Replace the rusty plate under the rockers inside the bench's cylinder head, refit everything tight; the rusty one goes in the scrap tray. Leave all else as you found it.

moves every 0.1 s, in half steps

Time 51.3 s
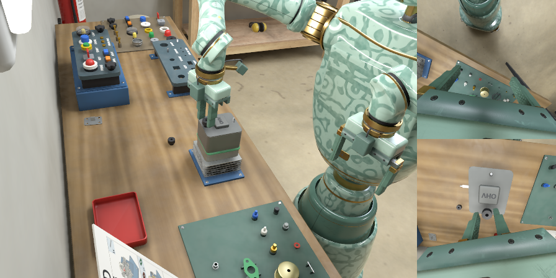C540 R506642435499600500562500421031e512576507 L589638389500600500560500420110e640566340

R500500500500508500500
R500500500500546500500
R501500502500588500500e500500500
R503498501498612501500
R502498499499616503500
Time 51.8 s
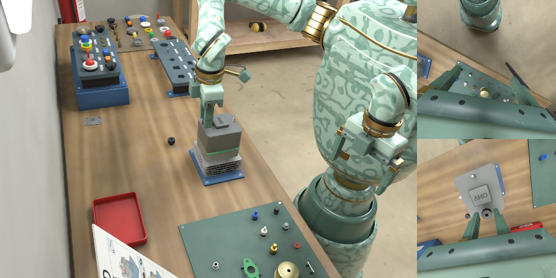C540 R506642435500600500513500401031e512576507 L589638389500600500560500420110e640566340

R500500500501616502500
R500500500501614502500
R501500502499616503500
R501500502499616503500
R501498502498616501500
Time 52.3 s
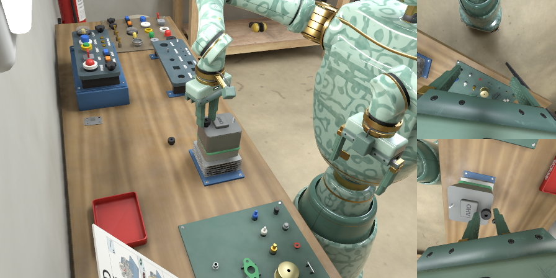C540 R506642435500600501421500439031e511579507 L589638389500600500560500420110e640566340

R502498499498614501500
R502500499501614502500
R500500500501616502500
R501500502499616503500
R501498502499616503500
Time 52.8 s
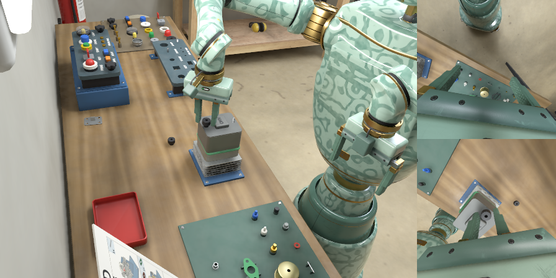C540 R506642435500600500407500538031e510582507 L589638389500600500560500420110e640566340

R503498501498616501500e498506501
R502500499498616501500
R500500500501614502500
R500500500501614502500
R503500501501616502500
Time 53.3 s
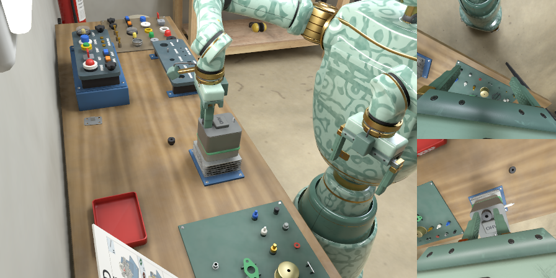C540 R506642435500600500486500599031e510585508 L589638389500600500560500420110e640566340

R501500502499616503500
R501498502498616501500
R500498500500608500500
R502498499500568500500
R502500499500526500500
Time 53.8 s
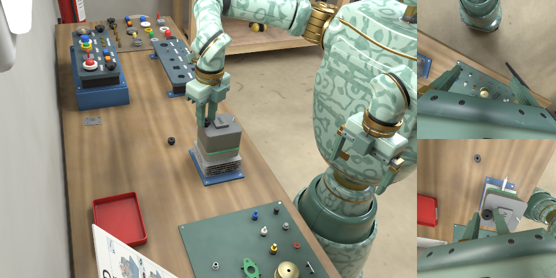C540 R506642435500600500570500571031e509589508 L589638389500600500560500420110e640566340

hold
R501500502500500500470
hold
hold
hold
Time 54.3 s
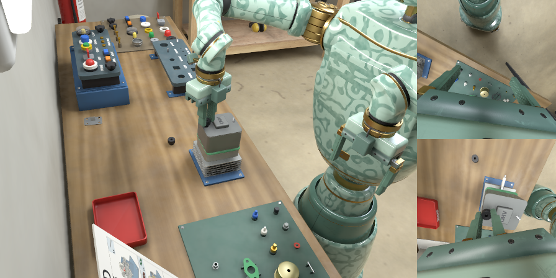C540 R507642435500600500572500570020e509589508 L589638389500600500560500420110e640566340

R500500500500492500500
R500500500500454500500
R500500500500410500500
R500500500500388500500
R500500500500386500500
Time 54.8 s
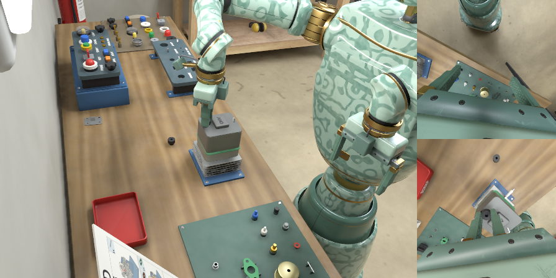C540 R507642435500600500516500599020e509587508 L589638389500600500560500420110e640566340

R500500500501386497500
R500498500501384497500
R500500500500384500500
R500500500500384500500
R498500501499384498500
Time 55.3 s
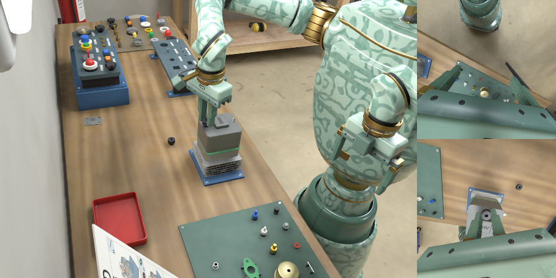C540 R507642435500600500423500564020e510583508 L589638389500600500560500420110e640566340

R498500501499384498500
R498498501501384497500
R498498501501384497500
R500498500501386497500
R500498500499386498500
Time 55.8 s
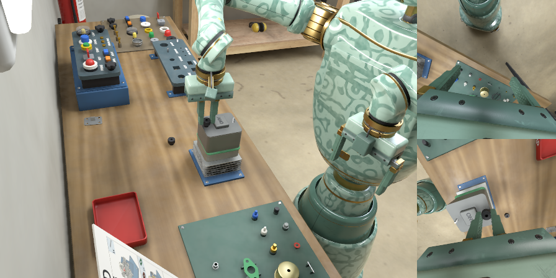C540 R507642435500600500406500466020e511580507 L589638389500600500560500420110e640566340

R498498501501384497500
R498498501501384497500
R498498501502384499500
R498498501502384499500
R498498501502384499500
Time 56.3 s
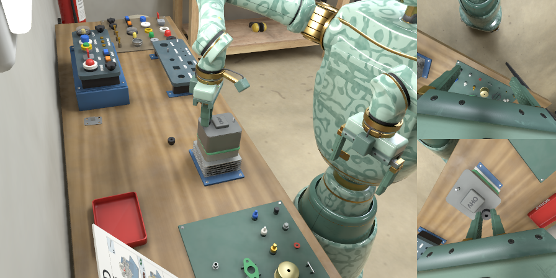C540 R507642435500600500483500401020e511578507 L589638389500600500560500420110e640566340

R498498501502386499500
R498498501502386499500
R498498501502392499500
R498498501500430500500
hold
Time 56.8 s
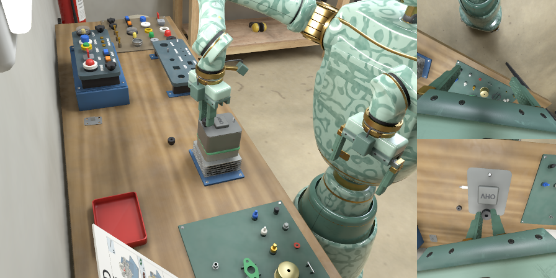C540 R507642435500600500561500421020e512576507 L589638389500600500560500420110e640566340

R498498501500496500500
hold
hold
R498498501500502500510
hold
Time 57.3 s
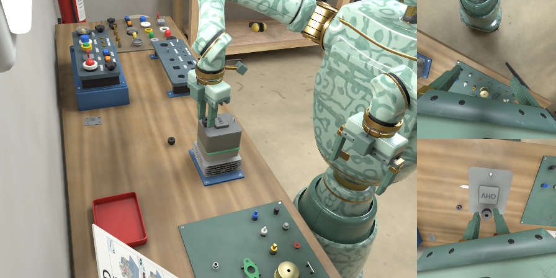C540 R506642435500600500562500421030e512576507 L589638389500600500560500420110e640566340

hold
hold
R503500501500508500500
R501500502501542502500e501498497
R500500500499582503500
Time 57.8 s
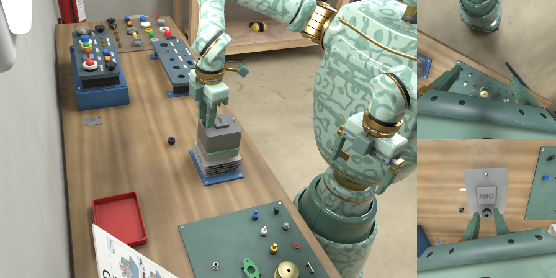C540 R506642435500600501544501410030e512576507 L589638389500600500560500420110e640566340

R500498500499602503500
R501500502498606501500
R501500502500606500500
R503500501500606500500
R502498499499606503500
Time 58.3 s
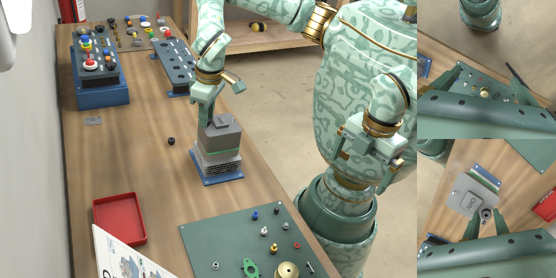C540 R506642435500600500452500412030e511578507 L589638389500600500560500420110e640566340

R500500500499606503500e499504498
R501498502501606502500
R503498501500608500500
R502498499498608501500
R500500500499606503500
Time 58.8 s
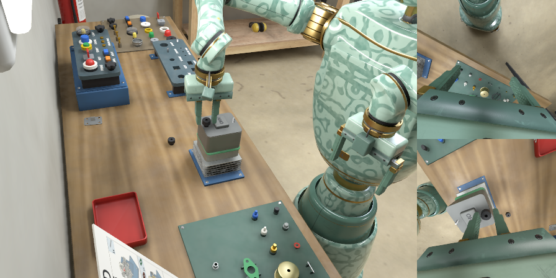C540 R506642435500600500401500490030e511580507 L589638389500600500560500420110e640566340

R501500502501606502500
R501500502501606502500
R500500500499606503500
R500500500499606503500
R502498499498606501500
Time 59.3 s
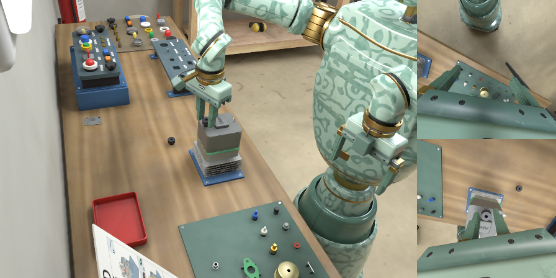C540 R506642435500600500435500576030e510583508 L589638389500600500560500420110e640566340

R503500501500606500500
R501500502501606502500
R500500500501606502500e499506498
R500498500499606503500
R503498501499606503500
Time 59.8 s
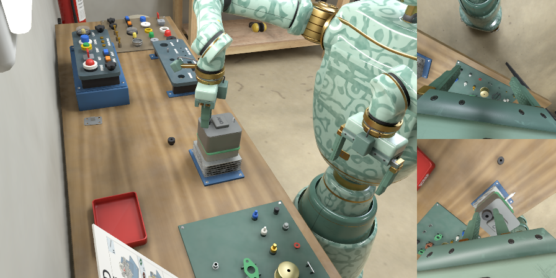C540 R506642435500600500525500597030e510586508 L589638389500600500560500420110e640566340

R503500501500606500500
R500500500500600500500
R500500500500564500500
R501500502500526500500
hold
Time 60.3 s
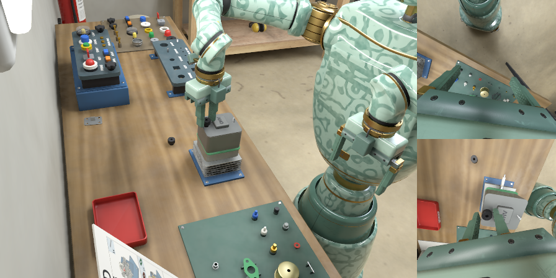C540 R506642435500600500574500567030e509589508 L589638389500600500560500420110e640566340

R500498500500500500470
hold
hold
hold
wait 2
R500498500498456501500
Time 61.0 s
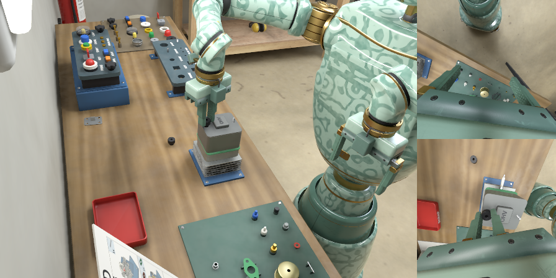C540 R507642436501600500574499567020e509589508 L589638389500600500560500420110e640566340

R500498500500412500500
R500498500500394500500
R500498500499394498500
R500498500499394498500
R500498500499394498500
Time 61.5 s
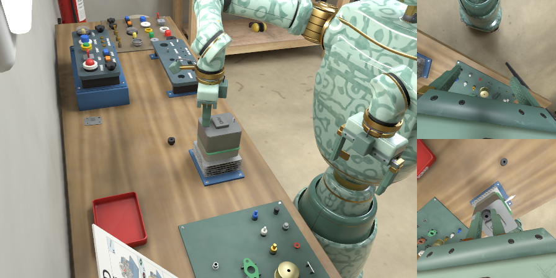C540 R507642435501600500496500600020e510585508 L589638389500600500560500420110e640566340

R500498500500394500500
R500498500499394498500
R500498500499392498500
R500498500499392498500
R500498500499394498500
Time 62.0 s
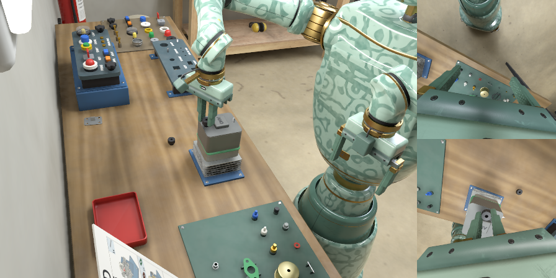C540 R507642435500600500415500553020e510582507 L589638389500600500560500420110e640566340

R499498503501394497500
R499498503501394497500
R499498503501394497500
R498498501501394497500
R498498501501394497500
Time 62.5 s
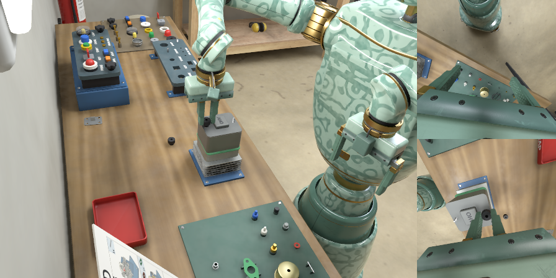C540 R507642435500600500405500470020e511580507 L589638389500600500560500420110e640566340

R498498501502394499500
R498498501502394499500
R498498501502394499500
R498498501502392499500
R498498501502392499500
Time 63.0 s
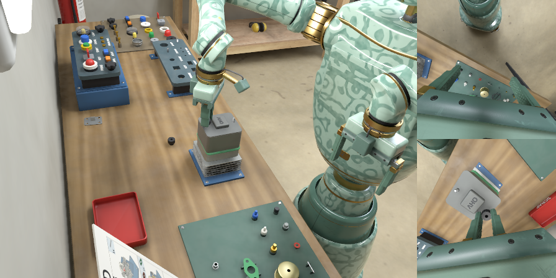C540 R507642435500600500480500402020e511577507 L589638389500600500560500420110e640566340

R498496501502394499500
R498494501502394499500
R498494501500400500500
R498496501500436500500
R498498501500476500500
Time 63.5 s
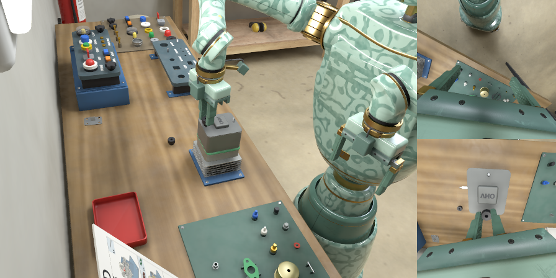C540 R507641435500600500560500420020e512575507 L589638389500600500560500420110e640566340

hold
hold
R498484501500516500500
R492468503500536500500
R472462512499568503500e507482510
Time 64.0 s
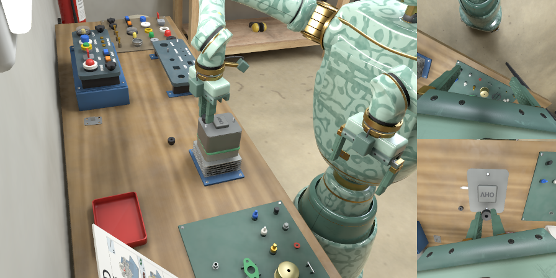C540 R506638435500600500552500415020e512574507 L589638389500600500560500420110e640566340

R451470520499596503500e504490514
R433484530501610502500e501500516
R422498535501612502500
R423518532501612502500
R429540528499612503500
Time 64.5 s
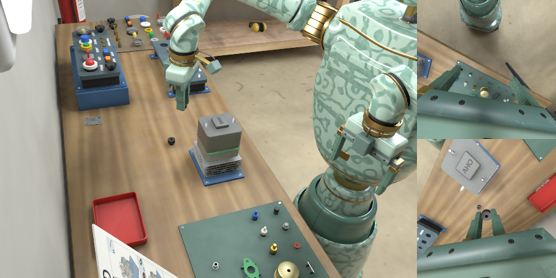C540 R491635442500600501471501404020e512575510 L589638389500600500560500420110e640566340

R447562518499612503500
R464578512499612503500
R476586507499612503500
R481588503499612503500
R485588503499612503500
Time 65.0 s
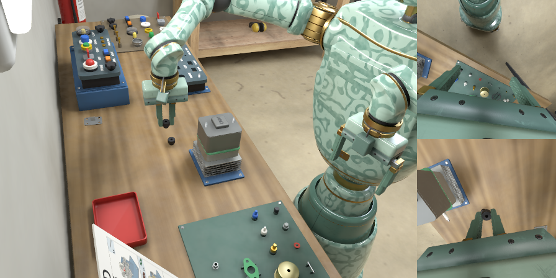C540 R479655446501600500401501485020e509588510 L589638389500600500560500420110e640566340

R489588502499612503500
R494584502499612503500
R498578501499604503500
R500560500501568502500
R501542502
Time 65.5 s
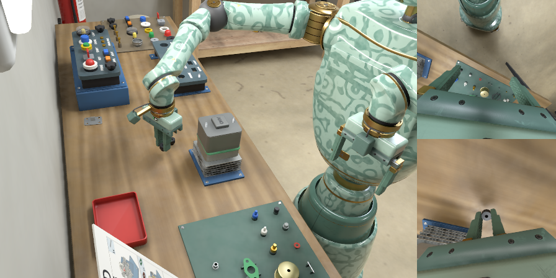C540 R477676446501600500427500568020e508601507 L589638389500600500560500420110e640566340

R502524499498506501500
R503514501
R501506502500500500500
hold
hold
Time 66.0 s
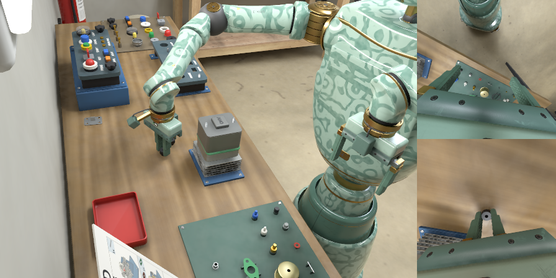C540 R477680446500600500428500570020e508603507 L589638389500600500560500420110e640566340

R500500500500500500500
hold
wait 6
R500500500500500500510
hold
hold
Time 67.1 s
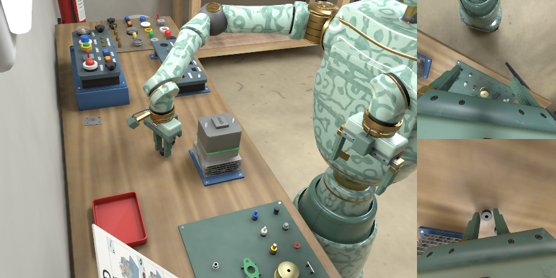C540 R477680446501600500428500570030e508603507 L589638389500600500560500420110e640566340

R501486502
R503470501500502500524
R503444501500506500500
R504416499500512500500
R509396499500518500500
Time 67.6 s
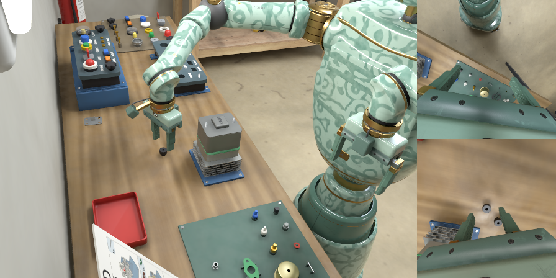C540 R477669446500600500431500573054e508597509 L589638389500600500560500420110e640566340

R515390497500520500500
R526392495500518500500
R534394494502518499500
R552410492502518499500
R577432485502518499500
